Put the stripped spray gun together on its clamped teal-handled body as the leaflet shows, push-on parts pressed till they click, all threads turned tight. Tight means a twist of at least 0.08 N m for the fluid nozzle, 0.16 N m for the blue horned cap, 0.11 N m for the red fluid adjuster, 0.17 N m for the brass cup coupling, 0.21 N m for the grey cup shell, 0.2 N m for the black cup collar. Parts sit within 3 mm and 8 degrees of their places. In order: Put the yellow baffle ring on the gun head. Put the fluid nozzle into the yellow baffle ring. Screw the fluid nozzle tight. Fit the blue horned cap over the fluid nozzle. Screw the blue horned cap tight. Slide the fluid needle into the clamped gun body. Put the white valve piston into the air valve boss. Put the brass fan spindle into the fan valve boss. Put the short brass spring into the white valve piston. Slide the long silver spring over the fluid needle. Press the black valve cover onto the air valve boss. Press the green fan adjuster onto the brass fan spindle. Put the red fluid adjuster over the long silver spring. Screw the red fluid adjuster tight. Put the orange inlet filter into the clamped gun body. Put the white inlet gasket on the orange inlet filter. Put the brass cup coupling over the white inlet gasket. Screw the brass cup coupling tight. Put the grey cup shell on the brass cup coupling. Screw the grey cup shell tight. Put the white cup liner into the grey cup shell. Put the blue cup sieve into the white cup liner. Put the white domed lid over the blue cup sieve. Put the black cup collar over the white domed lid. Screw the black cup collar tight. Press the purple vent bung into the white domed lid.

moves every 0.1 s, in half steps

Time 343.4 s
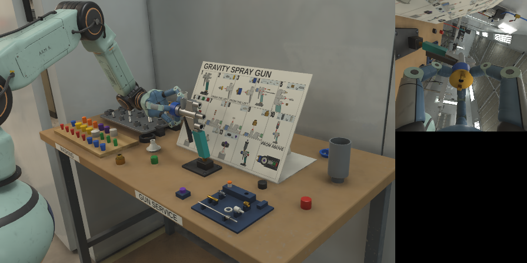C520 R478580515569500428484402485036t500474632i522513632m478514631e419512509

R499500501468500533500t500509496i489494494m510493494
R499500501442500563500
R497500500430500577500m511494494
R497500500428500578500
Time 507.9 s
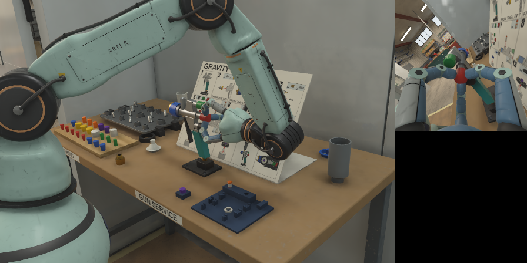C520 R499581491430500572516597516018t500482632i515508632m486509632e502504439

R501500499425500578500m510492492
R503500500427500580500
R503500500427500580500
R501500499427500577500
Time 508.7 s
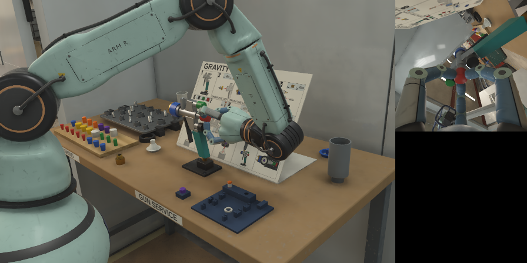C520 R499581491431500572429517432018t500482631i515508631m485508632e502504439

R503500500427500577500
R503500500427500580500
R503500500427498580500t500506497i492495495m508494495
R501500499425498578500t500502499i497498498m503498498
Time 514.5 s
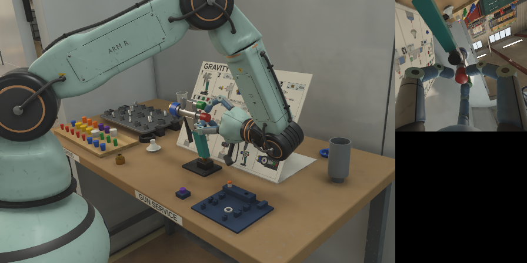C520 R499581492431499572458419459031t500477631i522506632m484518632e502504439

Rm494495501
R507500493t500500501i499504500
R516500482t500504501i497501500m500496500
R516502476499500489500t500506500i495499500m504496500
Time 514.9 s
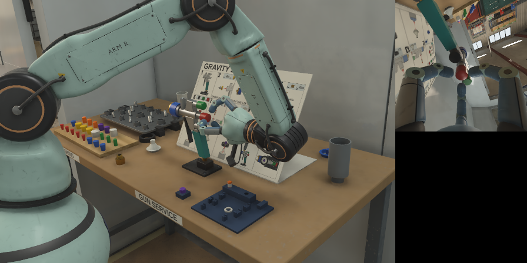C520 R501581489431500572457419459029t500478633i520511632m480512633e503505437

R507504480501498474500t500505500
R503510479501496453500t500500499i498499499m502499499
R504516471501492432500t500505497i491495495m509495494
R508522464502484416500t500500499i498499499m502498499
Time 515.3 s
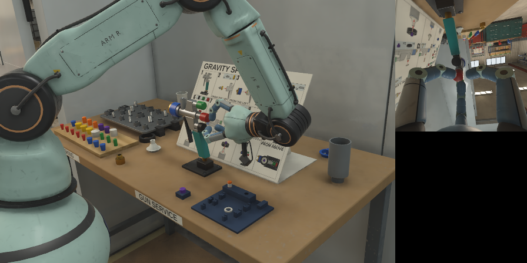C520 R502584483433527569431444455016t500483631i514508630m487508630e499496434

R511528457499476411500t500505497i492495495m508495495
R515532452496468411500t500498502i503502503m496502503
R517536451495460412500
R520538451491452417500
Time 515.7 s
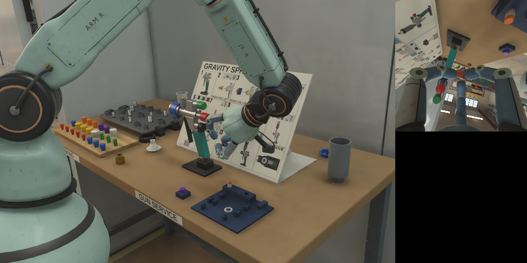C520 R506593472449568553424494435019t500482632i515509632m485508632e490481432

R520536451485446420500
R517532456481442425500
R513528461476438431500
R507524468471436439500
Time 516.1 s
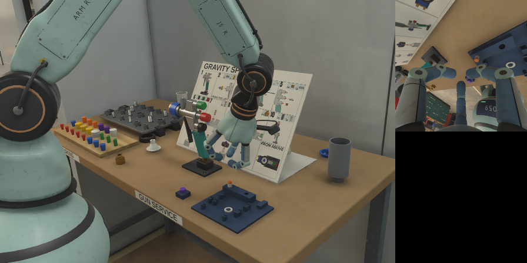C520 R511601461476594524464515408021t500481632i516509633m484509632e479471434

R501520474467436447500
R499516483470446458500
R498510493477462472500
R498510496485478484500
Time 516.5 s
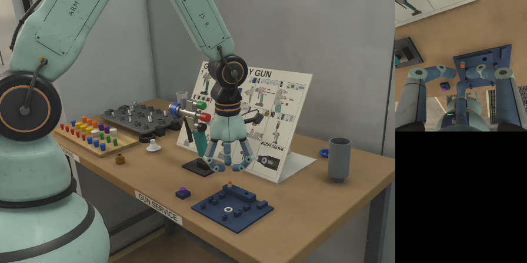C520 R512604458499600502502502400021t500481632i516509633m484509632e471467439

R499512499493490493500
R499510499
R499506499
R500504500
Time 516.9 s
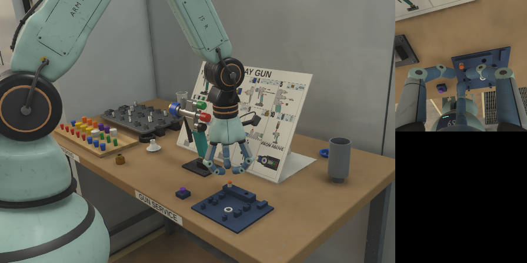C520 R512606457500600500505500400021t500481632i516509633m484509632e471468440

R500502500
hold
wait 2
R501522499
R503542500
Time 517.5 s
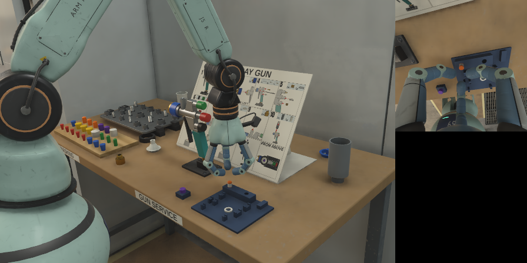C520 R512607457500600500505500400021t500481632i516509633m484509632e473469441

R503544500
R501534501t500505500i496497500m504498500
R500520500
Rt500505500i496497500m504498500
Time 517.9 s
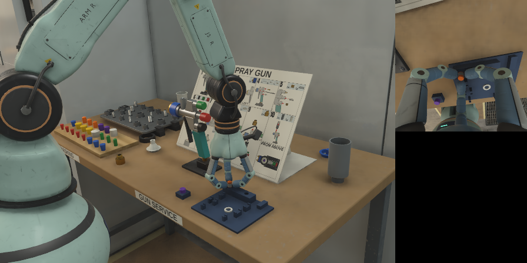C520 R512615457500600500505500400015t500485633i513508633m486508633e478474443

R500500500t500504500i495497500m504497500
Rt500504500i495498500m504497500
Rt500504500i495497500m504497500
Rt500500499i498499498m502499498
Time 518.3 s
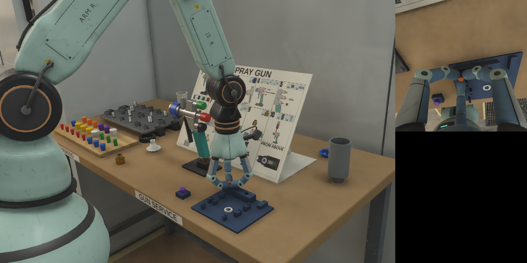C520 R512615457500600500505500400007t500489633i510506634m489506634e477474443

Rt500502497i495497495m505498495
Rt500504496i493496493m507496494
hold
R500498500m506497496
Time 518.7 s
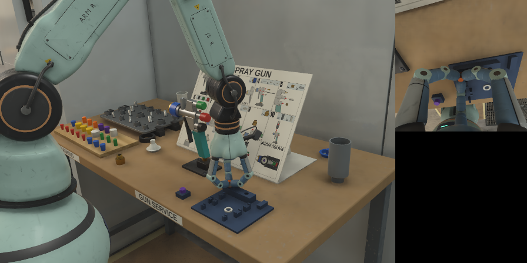C520 R512615457500600500505500400006t500489632i509505632m490505632e478474443

R500486500i494497496
R500470500
R496452504
R488436511500498500500
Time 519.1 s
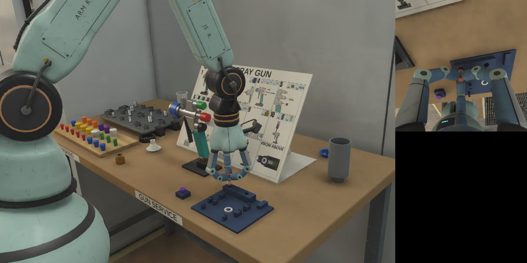C520 R512609458500600500505500400006t500489632i509505632m490505632e473470441

R468424525500486500500
R449414540500468500500
R438412546500448503500
R432412550500434503500
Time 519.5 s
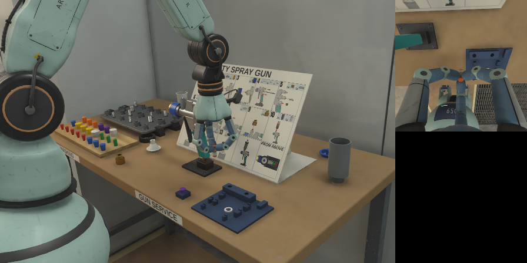C520 R502591465501600500527500404006t500489632i509505632m490505632e457459438

R434414554500430500500
R440416559500434500500
R449420570500436503500
R458424583500436503500
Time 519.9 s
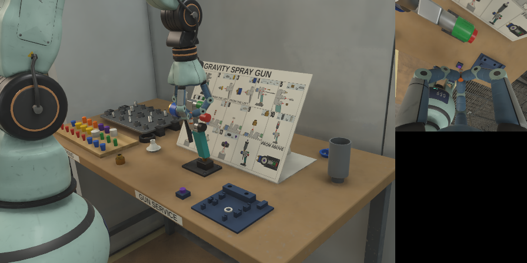C520 R489572478501600500570499429006t500489632i509505632m490505632e442452432

R469436595500434503500
R478448601500436503500
R488466596500442503500
R495484581501452501500
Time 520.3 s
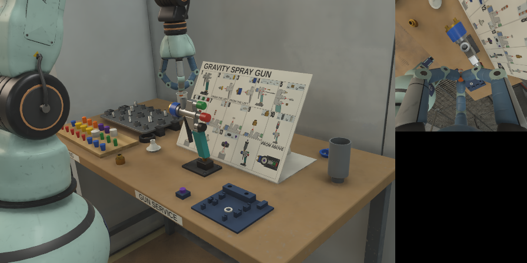C520 R484561498500600500595500468006t500489632i509505632m490505632e442453437

R501498557501470501500
R502506534501486501500
R502512515
R500512503
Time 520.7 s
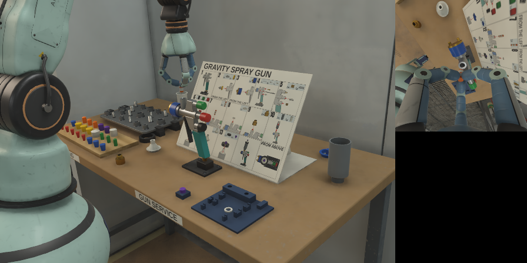C520 R484562507500600500598500483006t500489632i509505632m490506632e444456443

R500508500
R500506500
hold
hold
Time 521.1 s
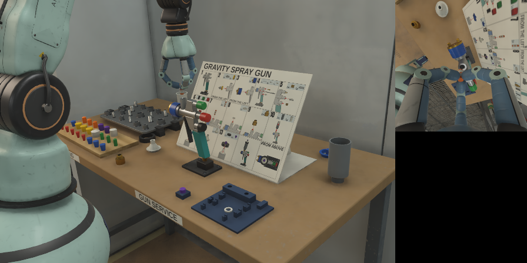C520 R484563507500600500598500482006t500489632i509505632m490506632e445456443

hold
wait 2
R501510501499500499500
R504520504
R504520504
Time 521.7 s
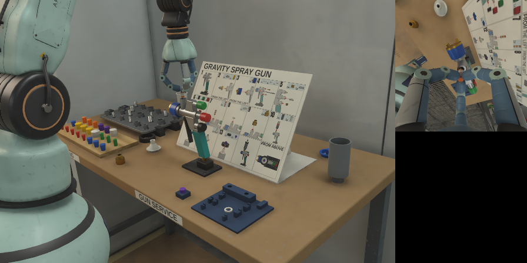C520 R484566507500600500598500482006t500489632i509505632m490506632e446457444

R501514501
R499516499
R500518500
R501516501
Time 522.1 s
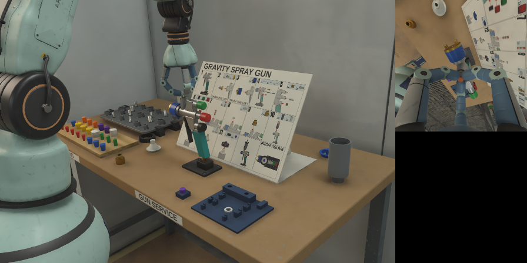C520 R484569508500600500598500482006t500489632i509505632m490506632e447458446

R500514500
R500508500
hold
hold
hold
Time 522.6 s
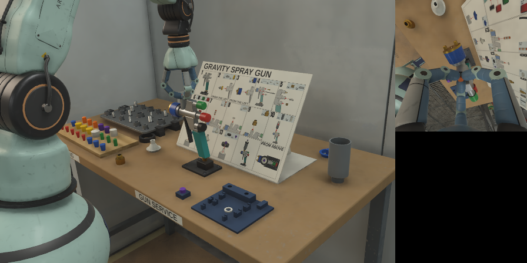C520 R484571508500600500598500482006t500489632i509505632m490506632e447458447

R500500500500502500500t500502498i497498498m503498498
Rt500500499i499500500m501500500
R500500500500502500500t500498500i502501500m498501500
Rt500496500i503502500m497502500
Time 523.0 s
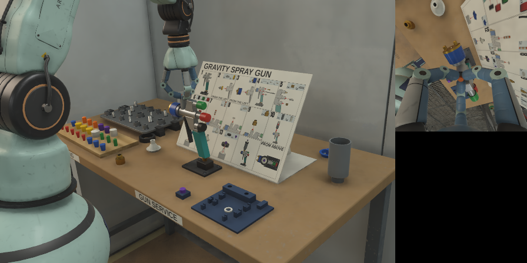C520 R484571508500600500598500481009t500487632i511505632m489506632e447458447

hold
Rt500498500i503502500
R500498500
R500482500t500500501
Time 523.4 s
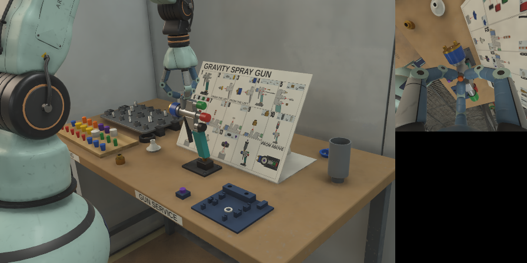C520 R484570508500600500598500481015t500484632i514507632m487507632e447458447

R500466500t500499501m499501501
R499458499
R499462499
R500476500
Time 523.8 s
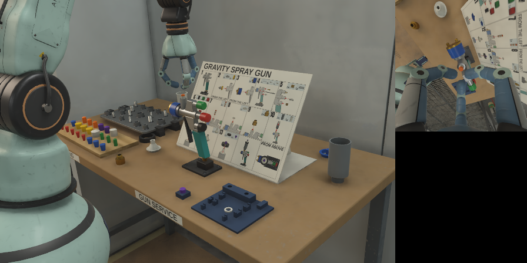C520 R484562507500600500598500481016t500483632i514508632m486508633e445456443

hold
hold
hold
R500500500i501501500
Rt500492506i507505506m493504506
